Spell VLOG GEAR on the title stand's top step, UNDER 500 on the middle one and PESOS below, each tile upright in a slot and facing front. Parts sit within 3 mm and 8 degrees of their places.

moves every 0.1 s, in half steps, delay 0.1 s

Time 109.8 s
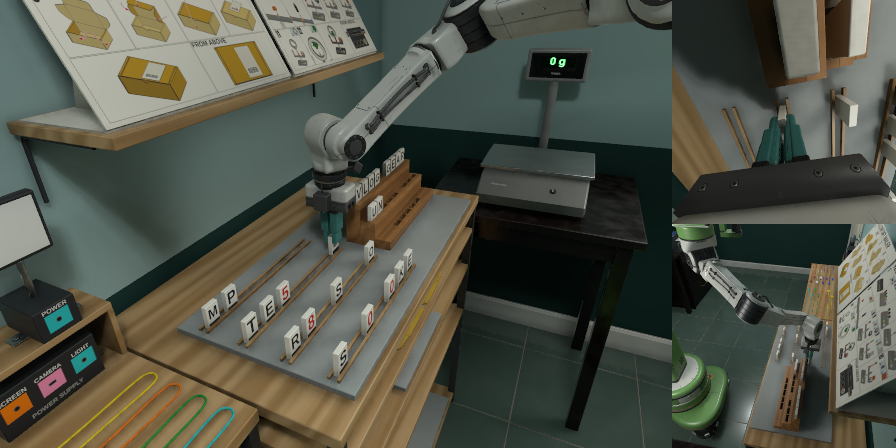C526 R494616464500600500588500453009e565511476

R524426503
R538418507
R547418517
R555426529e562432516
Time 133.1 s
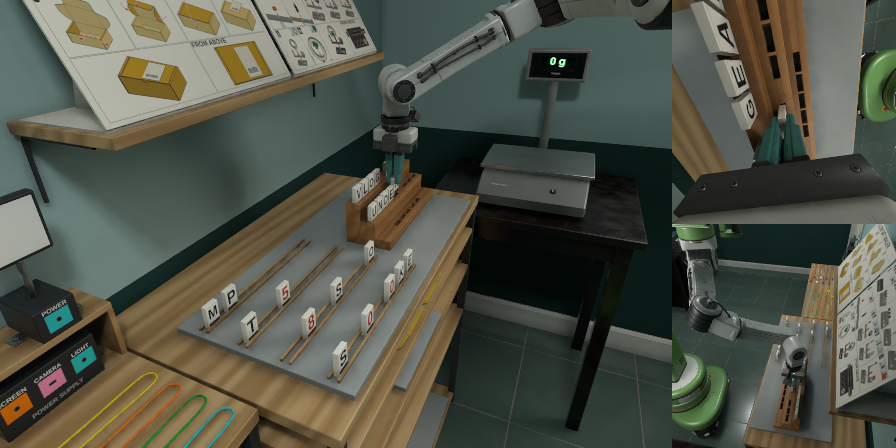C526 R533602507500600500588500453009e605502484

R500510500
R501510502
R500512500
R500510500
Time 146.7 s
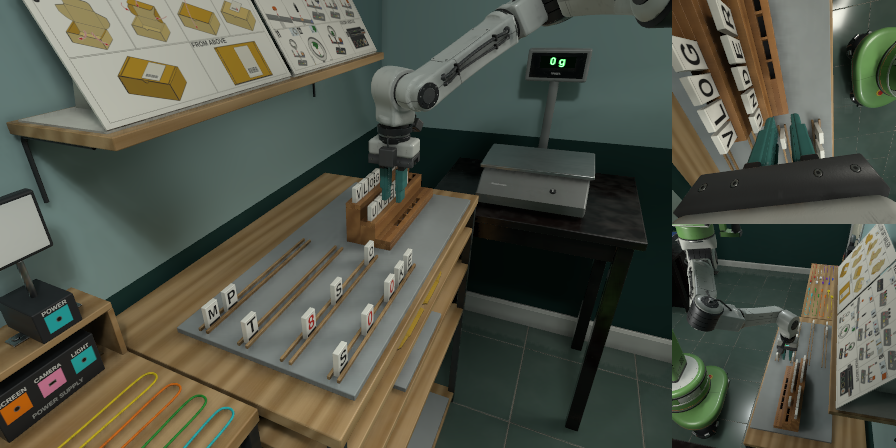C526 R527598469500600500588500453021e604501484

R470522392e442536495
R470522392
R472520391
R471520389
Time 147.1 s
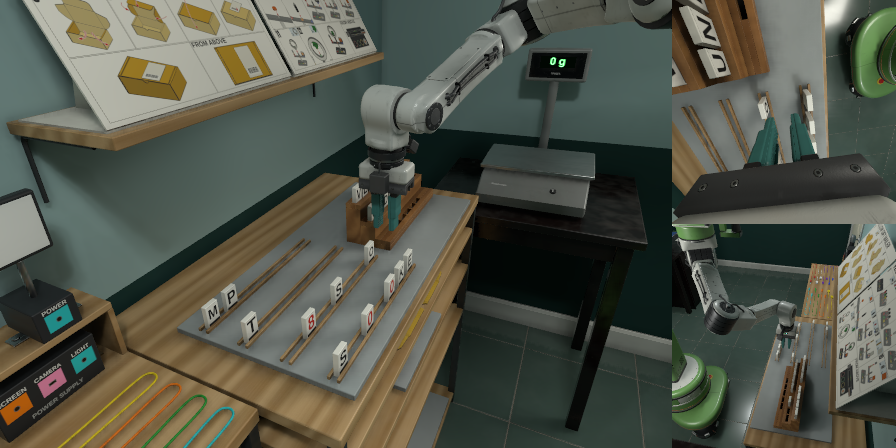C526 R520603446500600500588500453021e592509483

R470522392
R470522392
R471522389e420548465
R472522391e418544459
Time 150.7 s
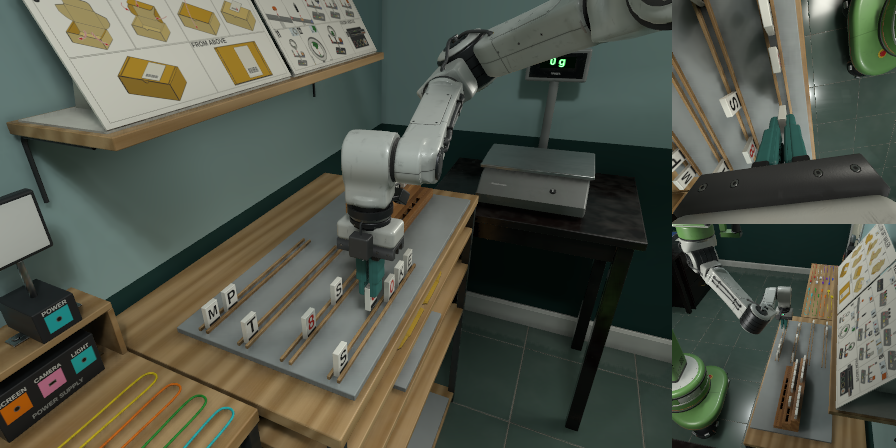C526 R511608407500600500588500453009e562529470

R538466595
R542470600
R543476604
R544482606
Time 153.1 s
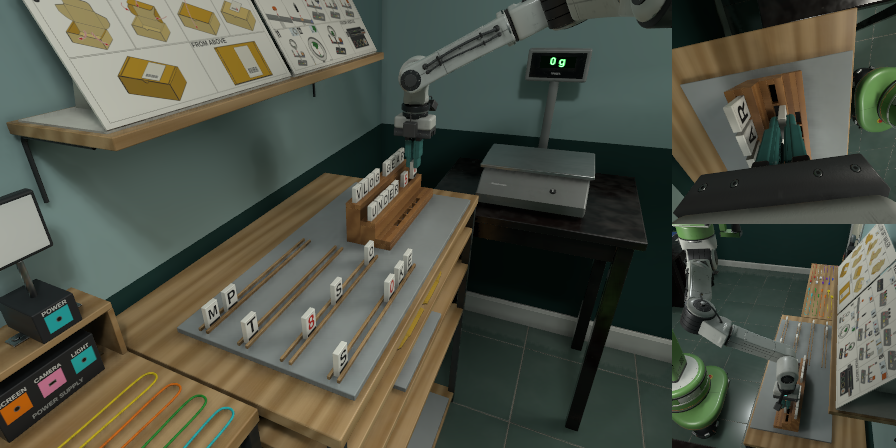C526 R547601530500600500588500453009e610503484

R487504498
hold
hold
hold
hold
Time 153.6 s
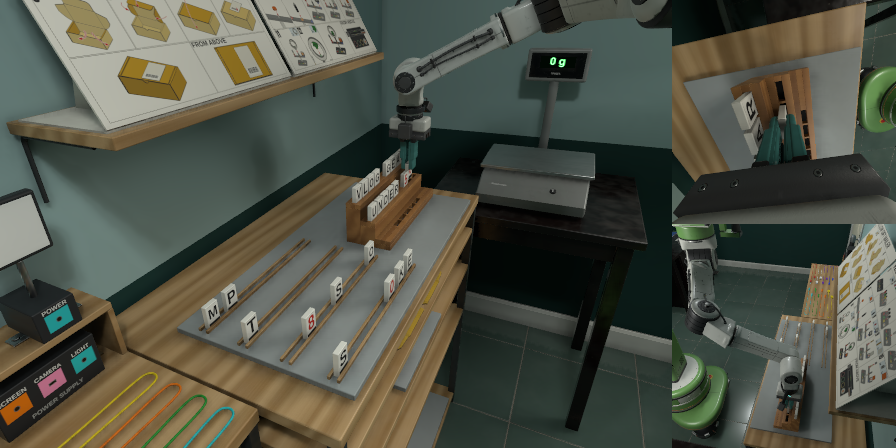C526 R545602530500600500588500453009e607505484

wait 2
R500502500
R500506500
R500510500
R500510500
R500510500
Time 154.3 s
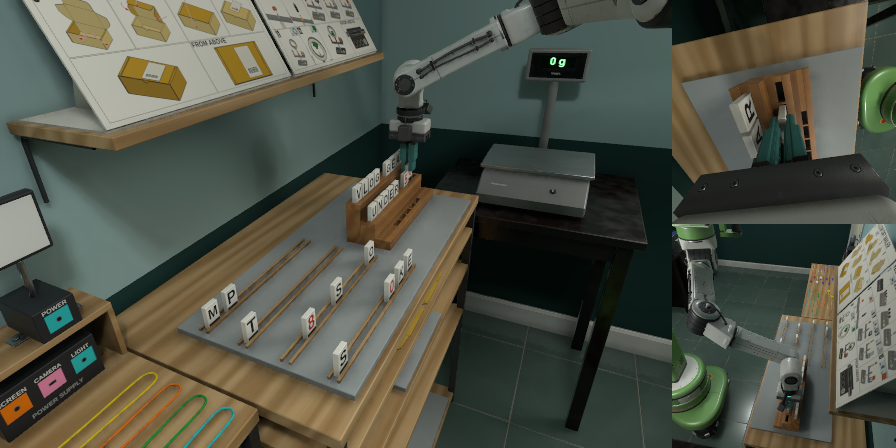C526 R545603530500600500588500453009e606506484

R500510500
R499512498
R499510498
R500506500
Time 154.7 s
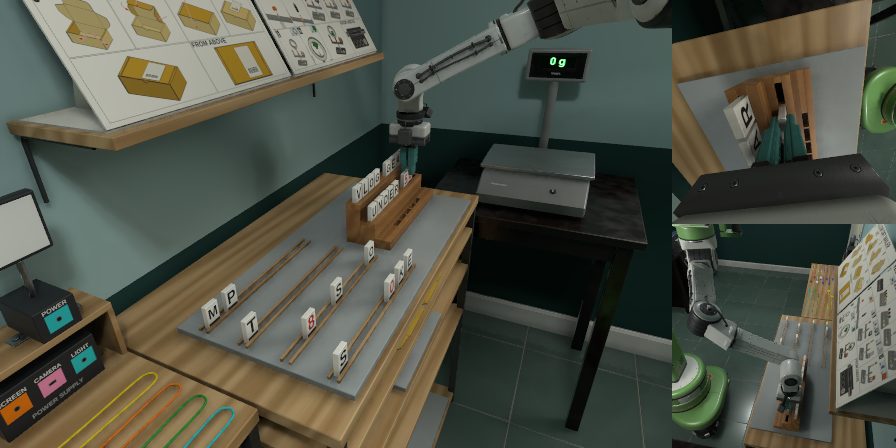C526 R545606530500600500588500453009e606508483

hold
hold
R500500500500500500510
R500500500500500500504
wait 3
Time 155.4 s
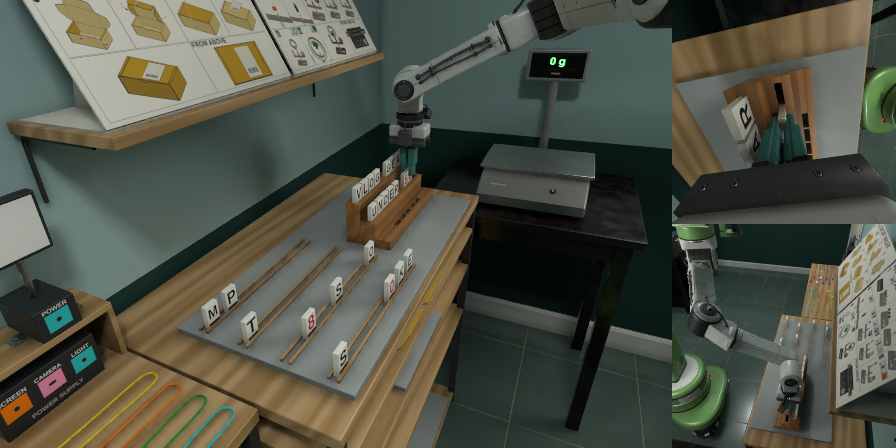C526 R545606530500600500588500453010e605508483

hold
hold
hold
hold
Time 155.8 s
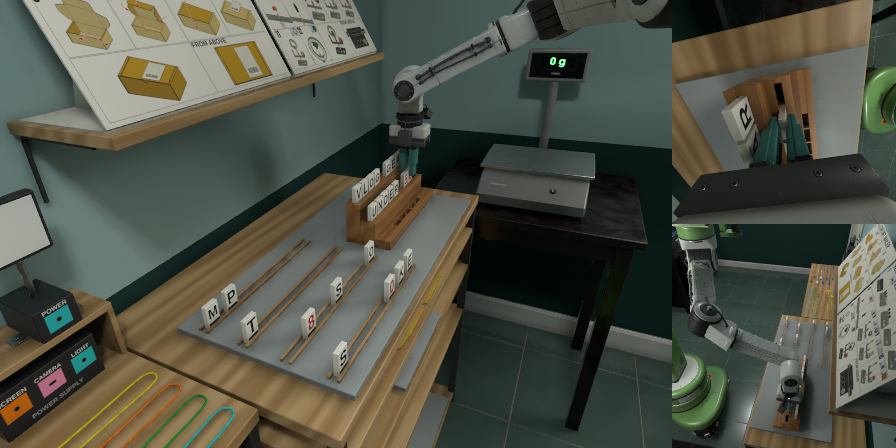C526 R545606530500600500588500453013e605508483

R500474500e506476500
R501450496e513458502
R497446476e521456502
R492460448e525462500
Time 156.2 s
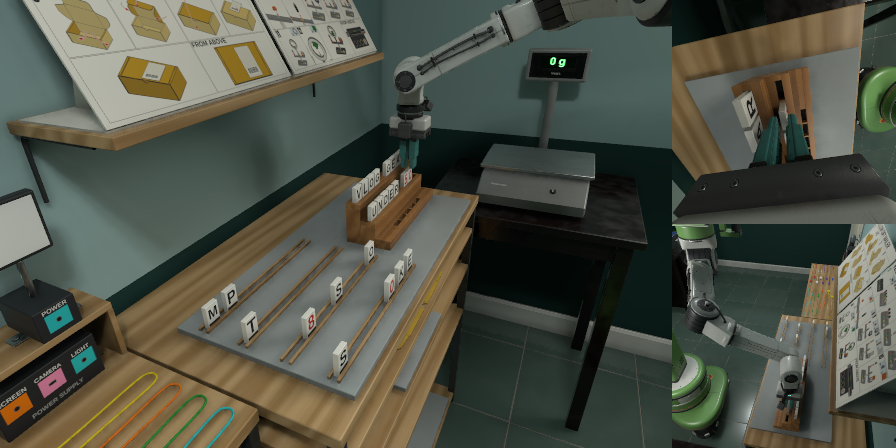C526 R545599529500600500588500453013e607504484

R486472423e527462498
R483482405500500500508e523470499
R478494396e514480498
R476502390e502486499
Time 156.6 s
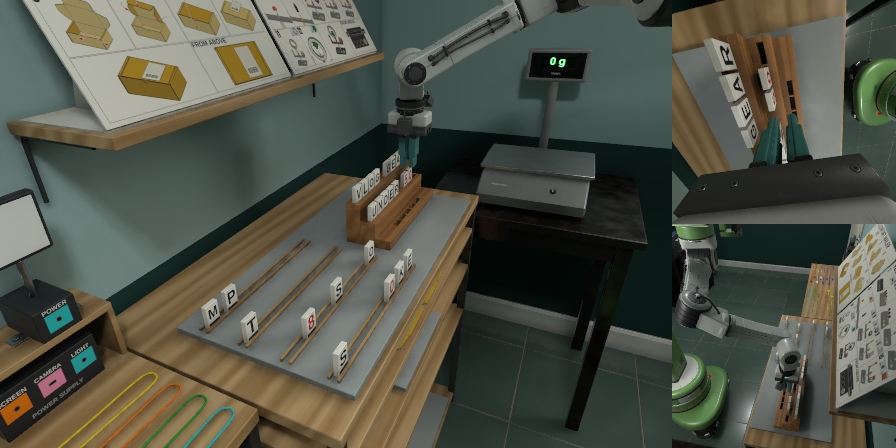C526 R541594512500600501588500453013e612496484

R475508388
R475512388
R473516389
R473520389
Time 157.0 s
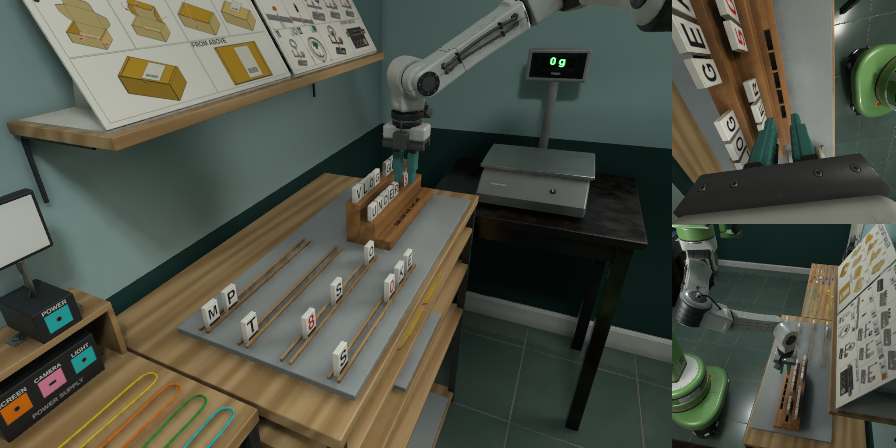C526 R536596489500600501588500453021e612495484

R474522391e467528502
R474524391e461528502
R474524391
R476528390
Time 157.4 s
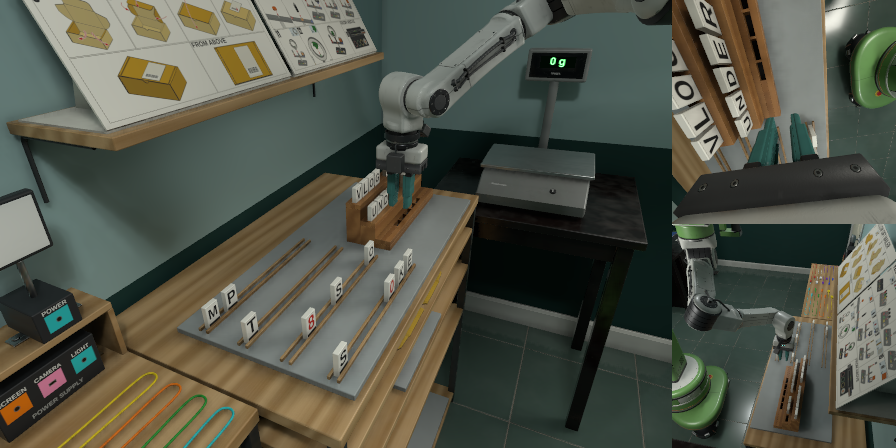C526 R530601466500600500588500453021e605501484

R474524391
R474526391
R475526393
R475526395
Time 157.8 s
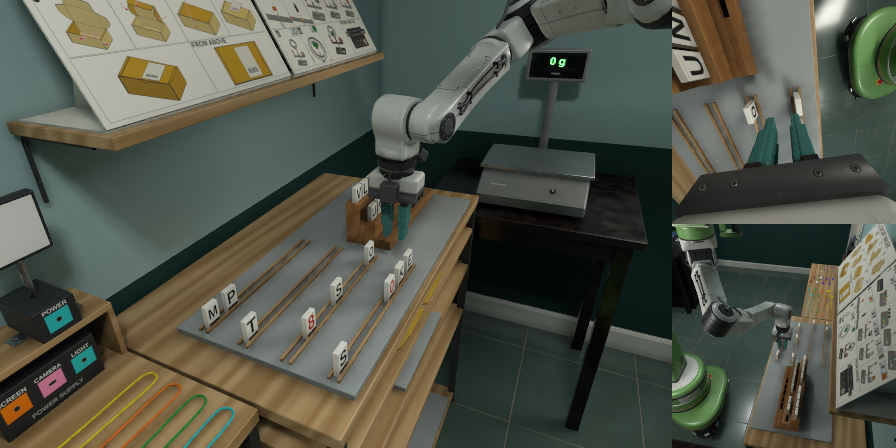C526 R525607443500600500588500453021e594512483

R478524404e437548480
R481520420e443538480
R487514445
R492508469
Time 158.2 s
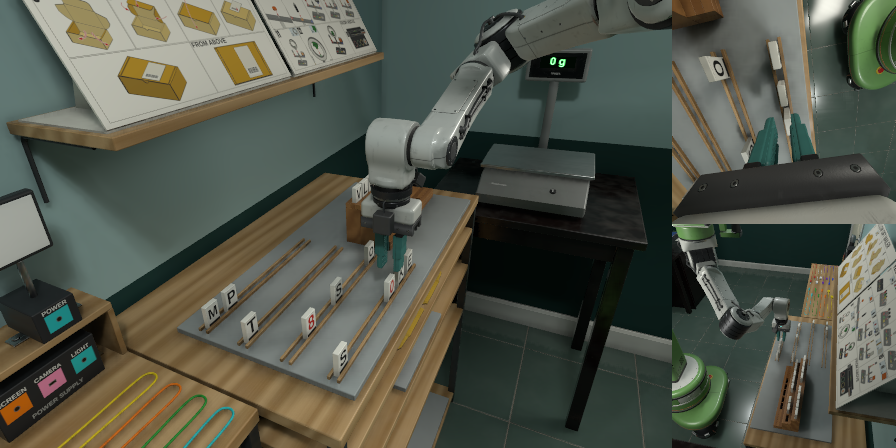C526 R520611424500600500588500453021e581522479

R498502488
hold
hold
hold
R500500500
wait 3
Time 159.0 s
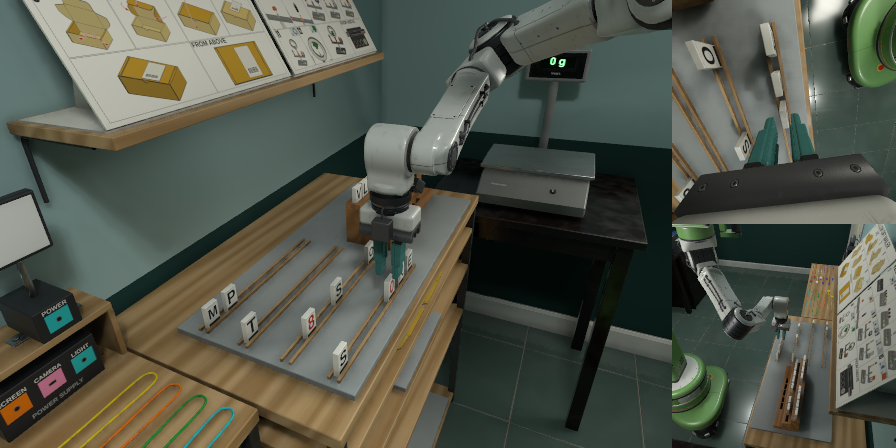C526 R520612422500600500588500453021e578524477

R500516500
R500530500
R500532500
R502522499
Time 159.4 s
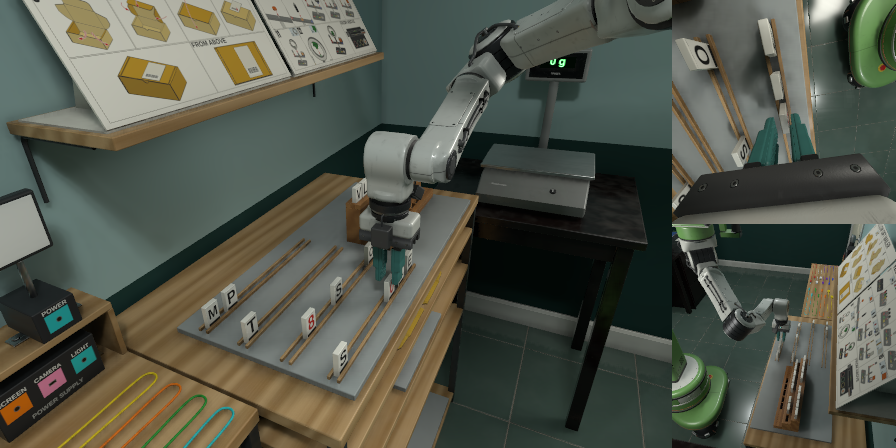C526 R520616422500600500588500453021e578526477

R500512500
hold
hold
R500498500500500500479
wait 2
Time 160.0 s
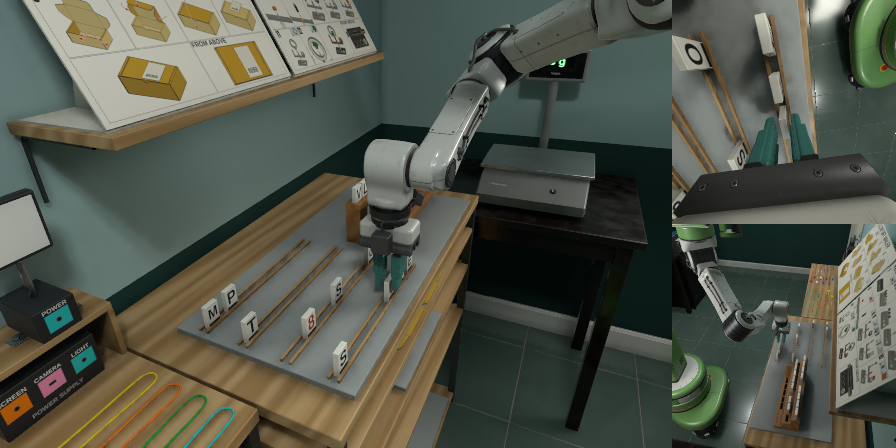C526 R520618422500600500588500453021e578528476

hold
hold
hold
hold
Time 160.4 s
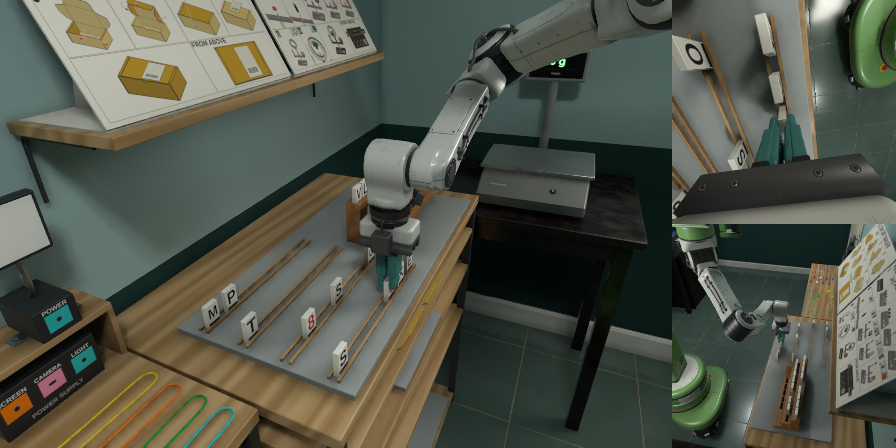C526 R520618422500600500588500453009e578528476

hold
R502480499
R499460503
R490450516
R486452534
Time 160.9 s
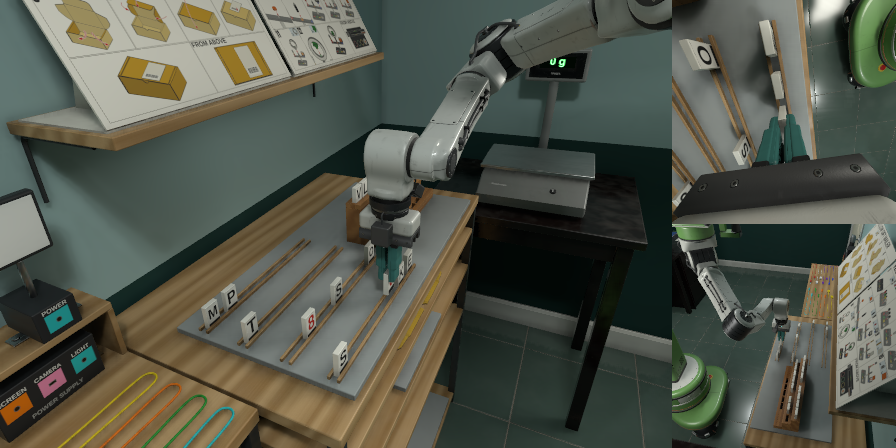C526 R519613422500600500588500453009e579526477

R488452554
R495452571
R504454587
R512456597e552436519
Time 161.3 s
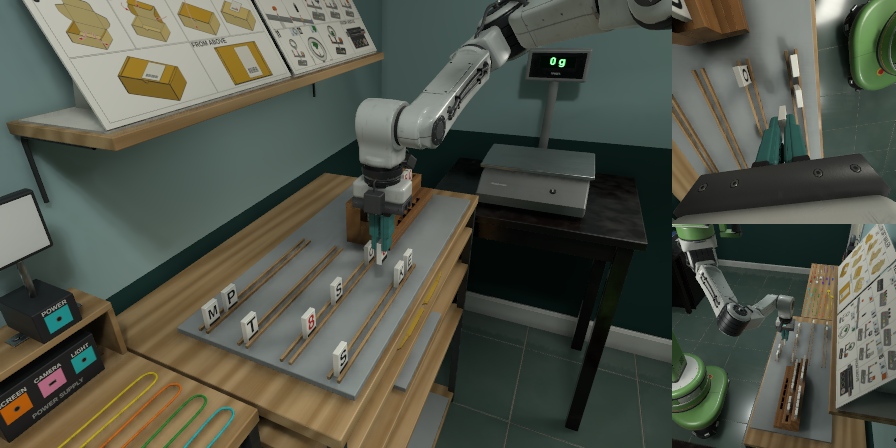C526 R518603435500600500588500453009e582516480

R518460603
R523464606
R527466607
R531468606
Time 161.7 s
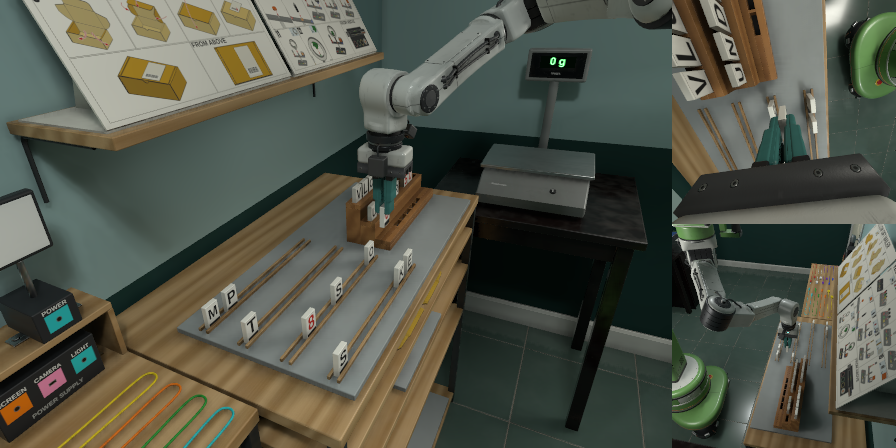C526 R522595457500600500588500453009e594504484

R534472607e553458502
R534476607e548462500
R536478606e543474497
R538480608e539478496
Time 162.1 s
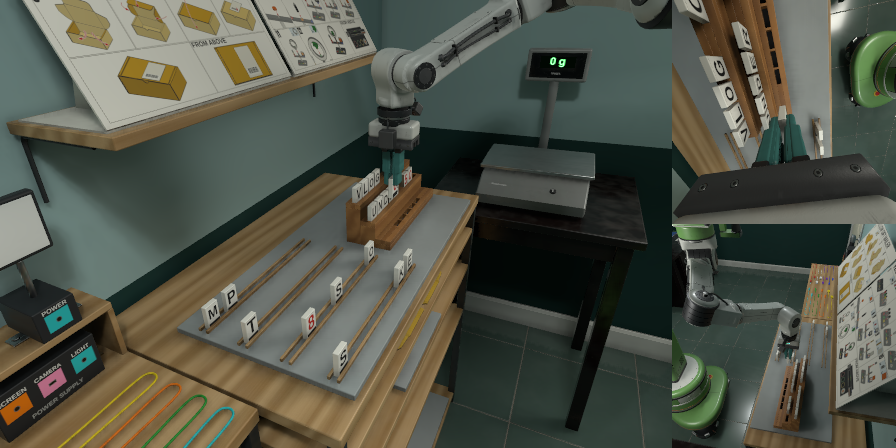C526 R529589479500600500588500453009e606496484

R538484608e532484496
R538486608e524490497
R540490607e522500497
R540494607e514502498
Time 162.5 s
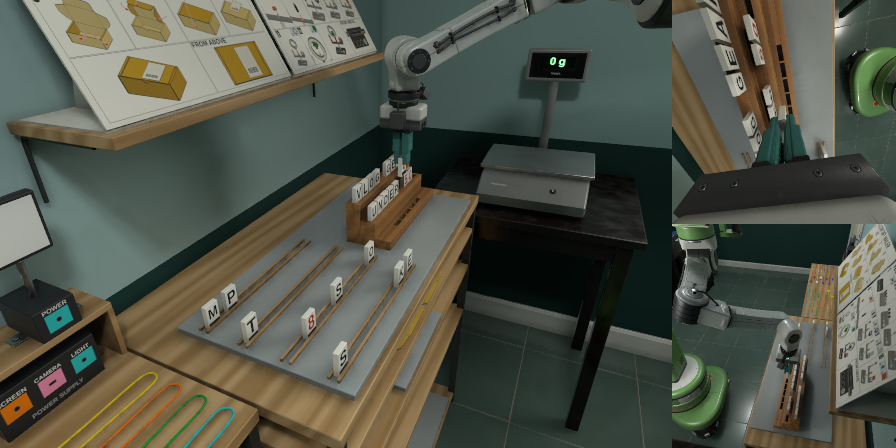C526 R537586502500600500588500453009e613492483

R540500607e506508498
R539506605e496520501
R538510599e489524504
R532520588e482526502
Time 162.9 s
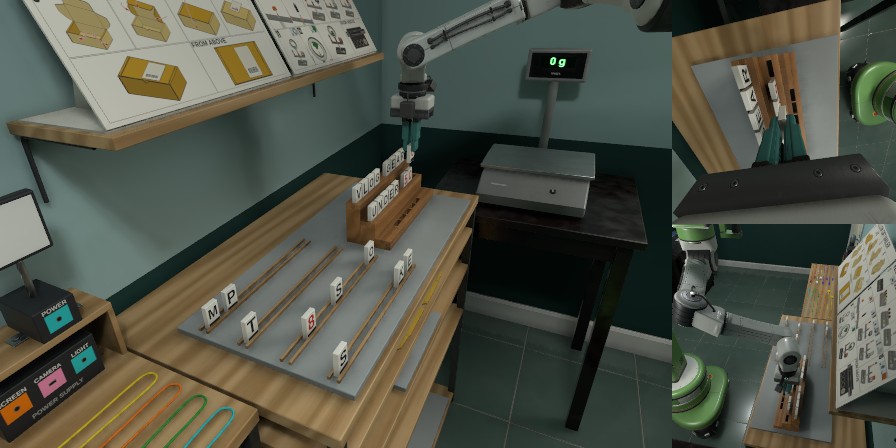C526 R545586524500600500588500453009e614495483

R524532570
R517540553
R506548532
R498552513
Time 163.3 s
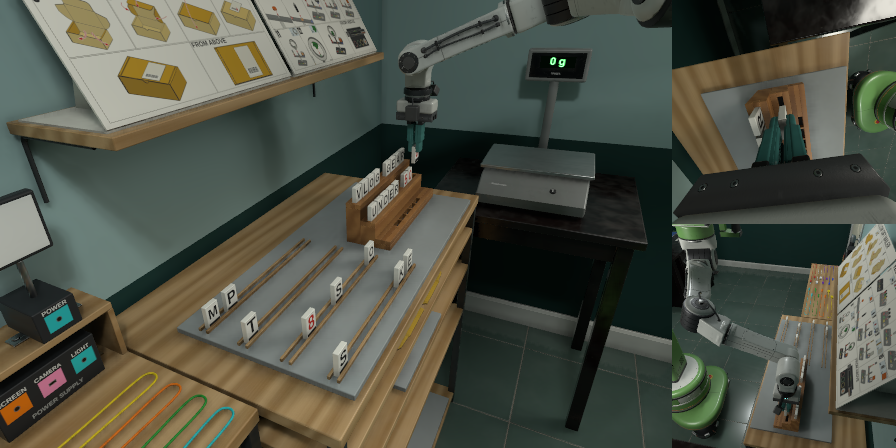C526 R550594538500600500588500453009e609502484

R496540499
R496526493
R496512495
hold
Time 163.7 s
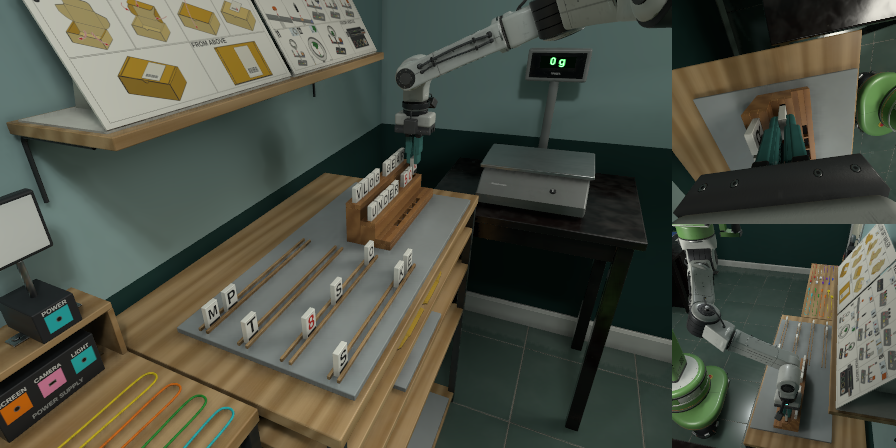C526 R549601538500600500588500453009e607508483

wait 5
R500500500
R502506499
R502510499
R500512500e496502499
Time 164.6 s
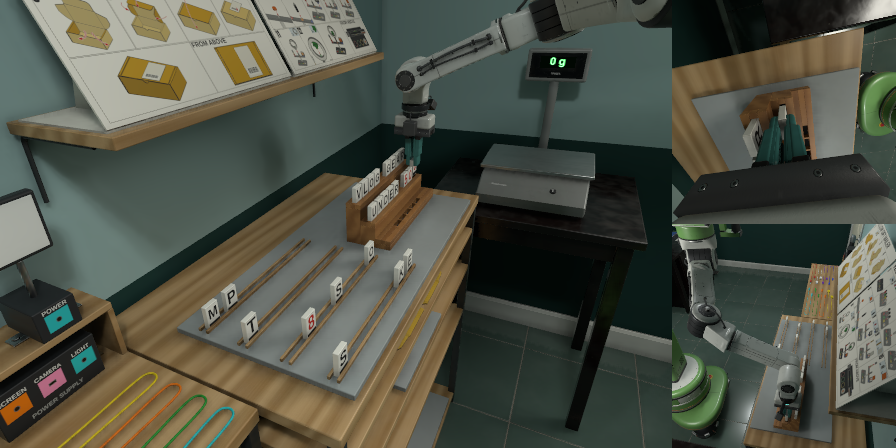C526 R549602538500600500588500453009e606509483

R500510500e496498499
R500510500
R500510500
R499510498
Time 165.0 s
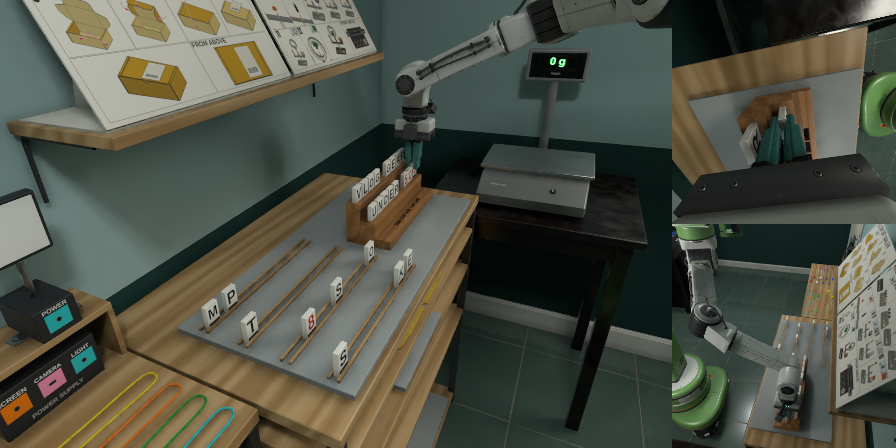C526 R549605538500600500588500453009e605510483

R500506500
hold
hold
R500500500500500500510
R500500500500500500504
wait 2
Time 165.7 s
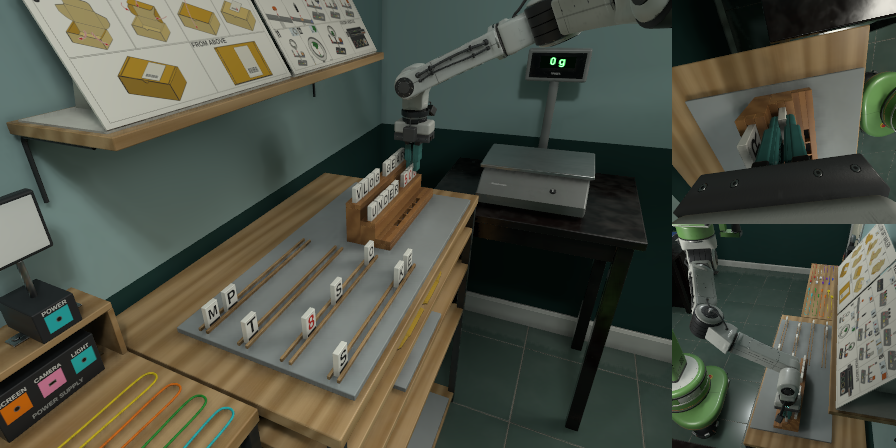C526 R549606538500600500588500453009e605511483

hold
hold
hold
hold
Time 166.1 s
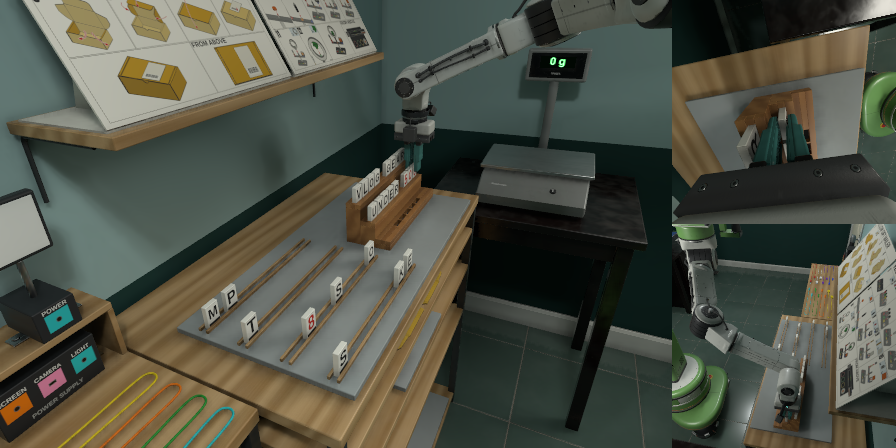C526 R549606538500600500588500453013e605511483

hold
R500474500
R499450496
R492440473
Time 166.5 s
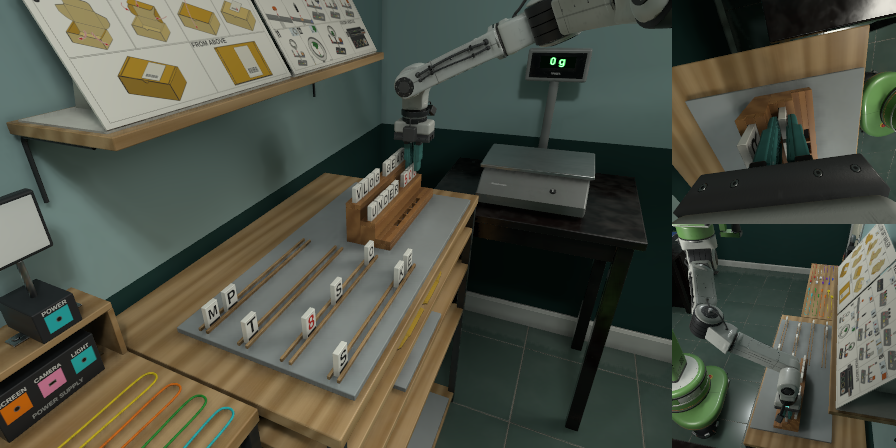C526 R549604538500600500588500453013e605510483

R479450446e526454502
R467462422e520458502
R458474406500500500508e511462501
R453486397
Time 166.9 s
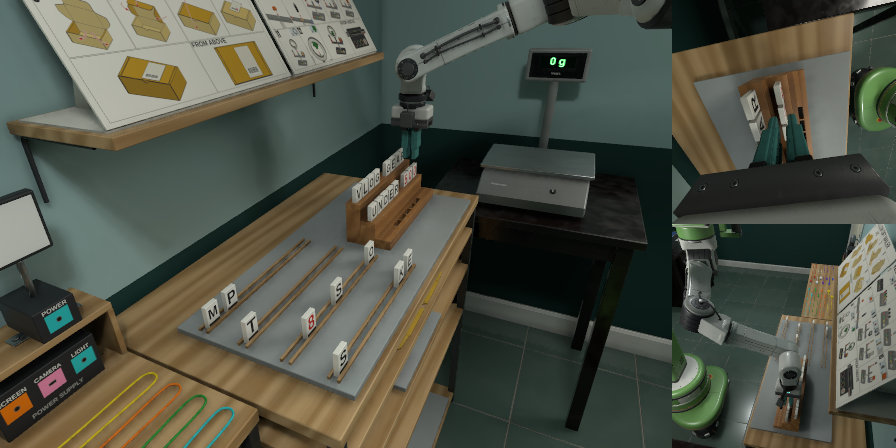C526 R545594528500600500588500453013e610501484

R449490397
R448504395e482496504
R449504397e474494504
R449508399
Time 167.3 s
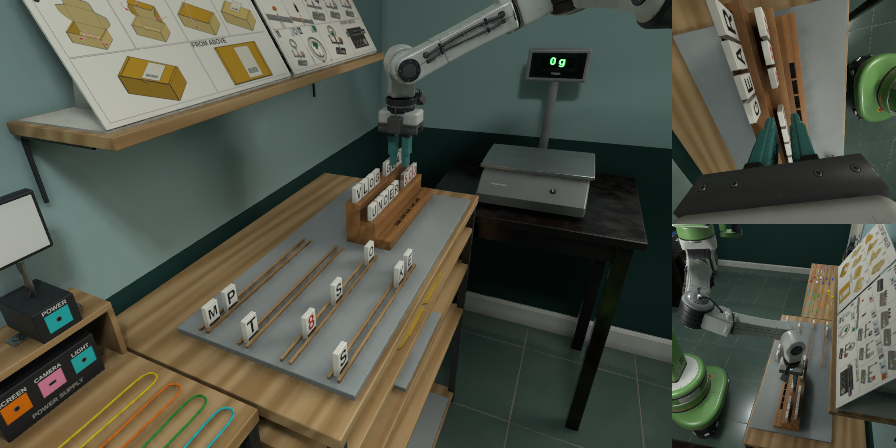C526 R534592507500600501588500453021e609497484

R445510400
R443514400
R442516401e443520499
R440518404e436520497
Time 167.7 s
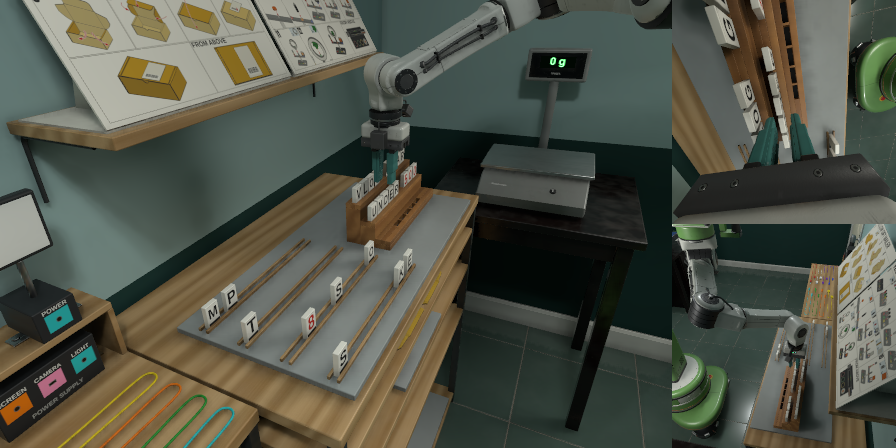C526 R523594485500600501588500453021e601499484

R437522407e429528493
R432528412e423534489
R426530418e415534483
R423534422e411538476
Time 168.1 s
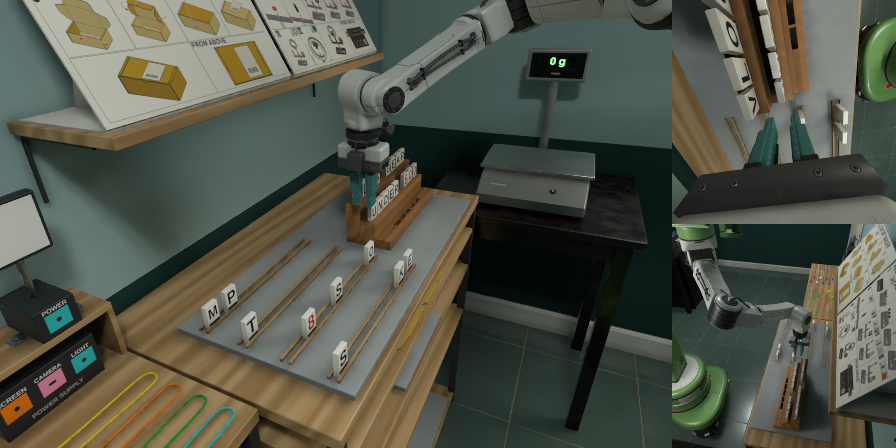C526 R510599466500600501588500453021e586505483

R420534425e411540469
R419534429e411538463
R417534430e411538457
R413528431e411532450
